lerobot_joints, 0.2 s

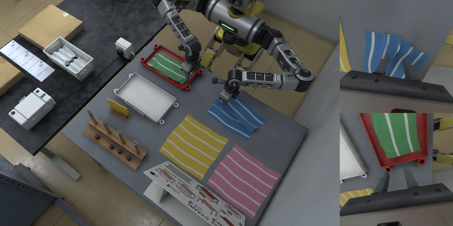R joints 122 15 -111 96 -59 77 -19, 406 -18 96, 0 0 -100, -100 -1 0, 40. L joints 109 53 -103 114 102 -88 -31, 399 210 55, -1 0 -100, -100 -1 1, 40. Torso joints 238. Base. Camera 1097 405 1236, -35 -29 -89, -62 78 -1
{"right_j1.pos": 122.3, "right_j2.pos": 14.9, "right_j3.pos": -111.1, "right_j4.pos": 96.2, "right_j5.pos": -59.4, "right_j6.pos": 76.6, "right_j7.pos": -18.6, "right_grip.pos": 36, "left_j1.pos": 109.1, "left_j2.pos": 53.1, "left_j3.pos": -102.9, "left_j4.pos": 113.7, "left_j5.pos": 101.8, "left_j6.pos": -87.8, "left_j7.pos": -30.5, "left_grip.pos": 37, "t1.pos": 238.0, "forward.pos": 0.0, "left.pos": 0.0, "turn_left.pos": 0.0}

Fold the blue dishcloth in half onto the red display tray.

{"right_j1.pos": 120.9, "right_j2.pos": 9.5, "right_j3.pos": -110.0, "right_j4.pos": 92.2, "right_j5.pos": -59.2, "right_j6.pos": 76.3, "right_j7.pos": -16.8, "right_grip.pos": 36, "left_j1.pos": 109.9, "left_j2.pos": 58.7, "left_j3.pos": -102.5, "left_j4.pos": 114.6, "left_j5.pos": 101.6, "left_j6.pos": -90.1, "left_j7.pos": -34.8, "left_grip.pos": 34, "t1.pos": 237.9, "forward.pos": -0.2, "left.pos": 0.0, "turn_left.pos": 0.0}
